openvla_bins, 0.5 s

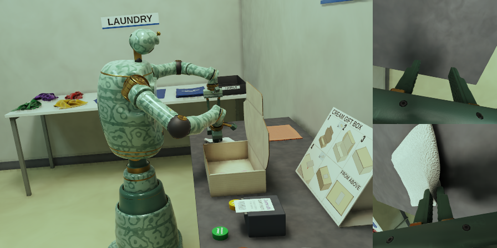R 151 89 1842, 5 63 77, 6 77 -64, 9. L 165 -91 2191, 8 96 27, -100 8 0, 50. Base. Camera 638, -8 -96 -27

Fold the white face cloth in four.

128 135 124 128 128 128 12 128 128 128 128 128 128 116 128 128 128
